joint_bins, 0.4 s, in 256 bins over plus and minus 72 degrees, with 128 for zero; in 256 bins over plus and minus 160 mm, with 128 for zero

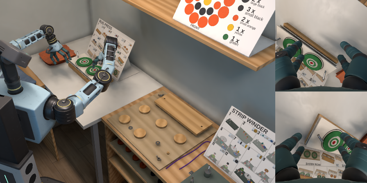R joints 87 17 -65 39 87 -94 -68, 639 -148 147, 4 33 -94, -1 94 33, 86, tips 19 -51 131, 19 51 131, -19 51 131, -19 -51 131. L joints 94 20 -86 44 -75 87 114, 633 133 147, 4 -32 -95, 1 95 -32, 86, tips 19 51 131, 19 -51 131, -19 -51 131, -19 51 131. Torso joints 609. Base. Camera -804 -896 1257, 74 26 -63, 34 -94 1

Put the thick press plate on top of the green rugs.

128 127 128 126 128 128 127 197 128 128 128 128 128 128 128 128 128 128 128 128 128 127 128 126 128 128 127 197 128 128 128 128 128 128 128 128 128 128 128 128 128 102 120 125
